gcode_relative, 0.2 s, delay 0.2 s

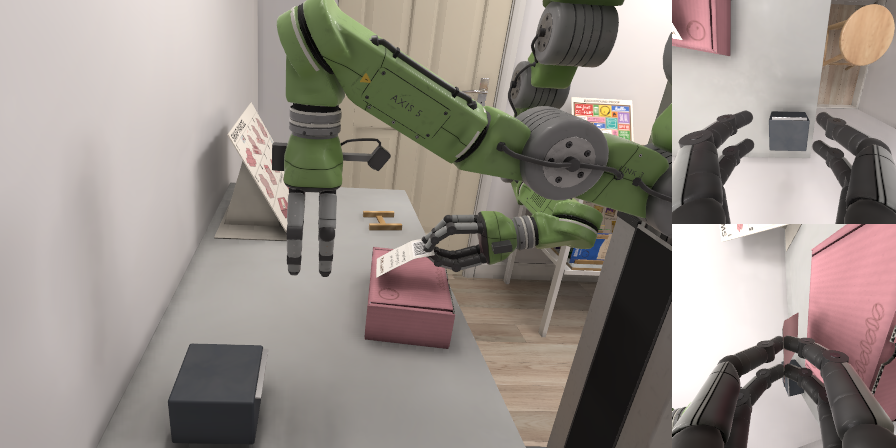R 338 -36 152, 96 -12 -26, -26 3 -97, 0, tips 18 -5 146, 18 5 146, -18 5 145, -18 -5 145. L 559 205 260, 0 0 -100, 0 100 0, 70, tips 19 43 147, 18 -43 147, -18 -44 146, -18 43 147. Base. Camera 561 772 543, -5 -92 -40, -100 3 6

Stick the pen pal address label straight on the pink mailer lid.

T1 G91 G1 X-0.8 Y-0.9 Z0.1
T2 G91 G1 X0.0 Y0.0 Z0.0 A0.0 B0.0 C0.0 S70.7
